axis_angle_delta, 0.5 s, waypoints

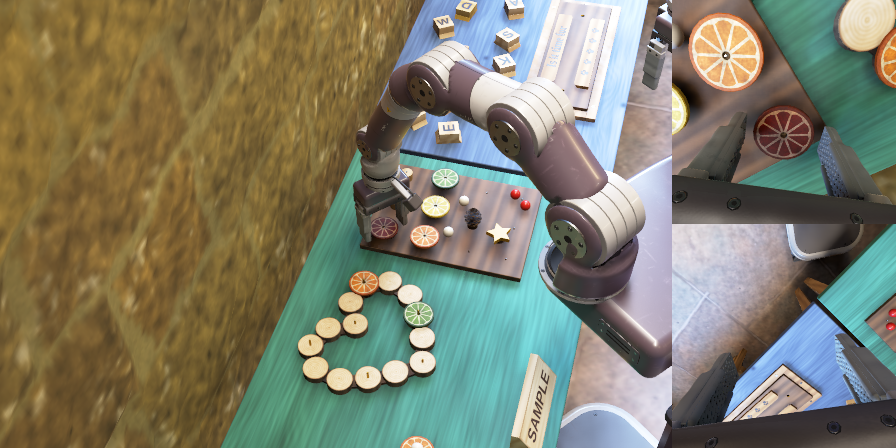R 313 -271 278, 0 0 -100, 0 100 0, 94. L 496 241 43, -1 0 -100, 10 100 0, 69. Base. Camera -465 890 1376, 57 -33 -75, -56 -83 -7

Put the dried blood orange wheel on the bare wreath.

right position: 0.0 0.0 0.0
left position: 0.0 0.0 0.4; gripper: 5.2
base: 0.0 0.0 0.0
